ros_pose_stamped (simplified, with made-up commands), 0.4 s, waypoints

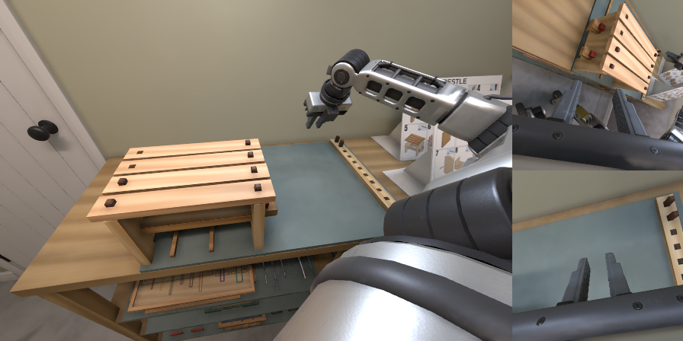R 403 -565 181, 43 -26 -86, -54 -84 -1, 23. L 436 162 326, 13 -68 -72, -32 -72 62, 44. Base. Camera 104 -56 459, 57 -51 -64, -66 -75 0
right_pose: {position: {x: 0.4027, y: -0.5652, z: 0.1806}, orientation: {x: 0.926, y: -0.273, z: 0.252, w: 0.067}}
right_gripper: {position: 0.0230}
left_pose: {position: {x: 0.4365, y: 0.1618, z: 0.3262}, orientation: {x: 0.919, y: -0.131, z: 0.120, w: 0.352}}
left_gripper: {position: 0.0439}
base: {forward: 0.0000, left: 0.0000, turn_left: 0.000}

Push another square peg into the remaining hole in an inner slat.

right_pose: {position: {x: 0.3814, y: -0.7048, z: 0.1273}, orientation: {x: 0.925, y: -0.273, z: 0.253, w: 0.074}}
left_pose: {position: {x: 0.4365, y: 0.1621, z: 0.3266}, orientation: {x: 0.919, y: -0.131, z: 0.121, w: 0.352}}
